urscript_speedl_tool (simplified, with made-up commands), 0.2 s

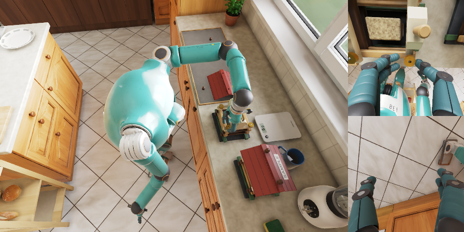R -220 1452 84, 1 100 0, 18 -1 98, 126, tips 0 -75 146, 12 74 147, -12 74 147. L 268 835 430, -1 100 0, 12 0 -99, 32, tips 0 27 146, 12 -22 147, -12 -21 146. Base. Camera 1866, 0 86 50, 100 0 0

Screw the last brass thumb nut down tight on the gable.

right: speedl(in_tool([0.000, 0.000, 0.000, 0.00, 0.00, 0.00]), a=5)
right: rq_move(0)
right: set_thumb([0.000, 0.000, 0.000])
right: set_index([0.000, 0.000, 0.000])
right: set_middle([0.000, 0.000, 0.000])
left: speedl(in_tool([-0.060, 0.067, 0.000, 0.00, 0.00, 0.00]), a=5)
left: rq_move(202)
left: set_thumb([0.000, -0.007, -0.004])
left: set_index([0.000, 0.000, 0.000])
left: set_middle([0.000, 0.000, 0.000])
set_base([0.000, 0.000, 0.00])
